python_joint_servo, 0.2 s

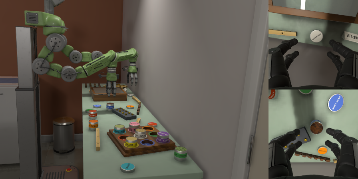R joints -7 -31 92 57 105 165 21, 443 -152 124, -1 0 -100, 0 100 0, 65, tips 18 -40 147, 18 41 147, -18 41 147, -18 -40 147. L joints 5 46 33 23 46 -128 -41, 679 248 121, 0 -1 -100, -14 99 -1, 78, tips 18 47 146, 18 -47 146, -18 -47 146, -18 47 147. Torso joints 722. Base. Camera 210 -1813 515, 23 95 -21, 97 -22 4
right.servo_j([-0.116, -0.543, 1.602, 1.003, 1.830, 2.880, 0.374])
right.gripper.move(0.065)
right.move_thumb(0.018, -0.040, 0.147)
right.move_index(0.018, 0.041, 0.147)
right.move_middle(-0.018, 0.041, 0.147)
right.move_ring(-0.018, -0.040, 0.147)
left.servo_j([0.081, 0.797, 0.584, 0.409, 0.804, -2.238, -0.713])
left.gripper.move(0.078)
left.move_thumb(0.018, 0.047, 0.146)
left.move_index(0.018, -0.047, 0.146)
left.move_middle(-0.018, -0.047, 0.146)
left.move_ring(-0.018, 0.047, 0.147)
torso.move(0.722)
base.move(0.000, 0.000, 0.000)

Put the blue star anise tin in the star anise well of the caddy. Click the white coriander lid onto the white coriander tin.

right.servo_j([-0.119, -0.540, 1.601, 1.001, 1.829, 2.881, 0.376])
right.move_ring(-0.018, -0.041, 0.147)
left.servo_j([0.082, 0.800, 0.579, 0.409, 0.803, -2.236, -0.717])
left.move_middle(-0.018, -0.048, 0.146)
left.move_ring(-0.018, 0.048, 0.146)
base.move(0.000, -0.001, 0.000)
